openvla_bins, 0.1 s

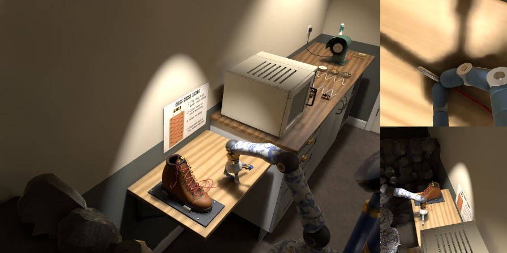R 243 289 1837, 12 75 65, -74 50 -44, 60, tips 0 -98 134, 8 0 132, -9 0 132. Base. Camera 2038, 5 -84 -54

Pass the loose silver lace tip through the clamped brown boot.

128 122 124 128 128 128 81 128 128 128 128 128 128 128 128 128 128 128 128
